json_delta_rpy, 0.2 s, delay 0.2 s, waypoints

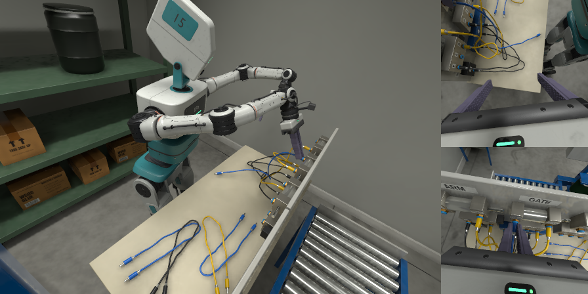R 636 13 276, 52 -16 -84, -29 -96 1, 12. L 481 282 252, -1 -41 -91, -100 2 0, 128. Base. Camera 503 -760 764, -22 78 -59, 92 36 14

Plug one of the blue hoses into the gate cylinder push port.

{"right": {"position": {"x": 4.5, "y": -1.4, "z": 0.6}, "rotation": {"roll": 0.8, "pitch": 2.2, "yaw": 0.0}, "grip": 0.00}, "left": {"position": {"x": 2.0, "y": 0.0, "z": -1.1}, "rotation": {"roll": -0.2, "pitch": 0.1, "yaw": 0.3}}, "base": {"forward": 0.1, "left": 0.0, "turn_left": 0.0}}
